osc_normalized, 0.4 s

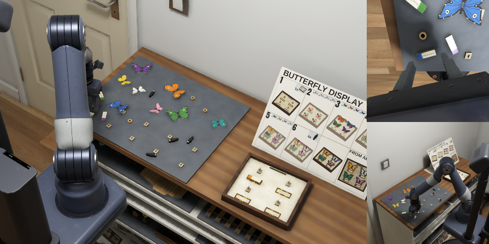R 379 253 58, 0 0 -100, 29 -96 1, 55. Base. Camera -619 -777 1443, 59 37 -72, 55 -83 3

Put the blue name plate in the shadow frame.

[-0.003, 0.012, -0.062, 0.000, 0.000, 0.000, 0.00, 0.000, 0.000, 0.000]
